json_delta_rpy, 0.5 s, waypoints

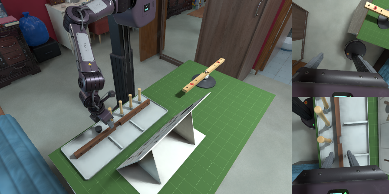R 267 -652 80, 6 26 -97, 98 -22 0, 44. L 337 403 361, 0 0 -100, 0 -100 0, 110. Base. Camera 711 -1063 761, -37 65 -67, 87 49 0

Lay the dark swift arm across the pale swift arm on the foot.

{"right": {"position": {"x": -1.0, "y": -0.5, "z": -18.4}, "rotation": {"roll": -0.4, "pitch": 0.2, "yaw": -0.7}}, "left": {"position": {"x": 0.3, "y": 0.3, "z": -0.2}}, "base": {"forward": -0.1, "left": 0.0, "turn_left": 0.0}}
